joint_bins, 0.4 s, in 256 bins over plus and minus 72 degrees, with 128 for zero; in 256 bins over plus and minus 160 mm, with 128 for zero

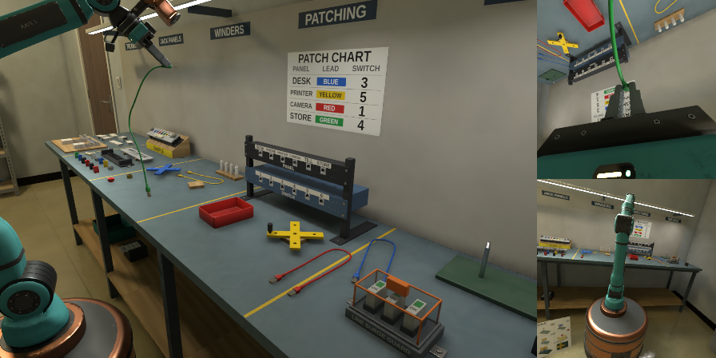R joints 60 -20 86 0 71 0, 303 -413 1307, 34 -58 -74, 86 51 -1, 12. Base. Camera -747 -815 1284, 95 8 -31, 8 -100 0

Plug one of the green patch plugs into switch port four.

128 128 128 128 128 128 0 128 128 128
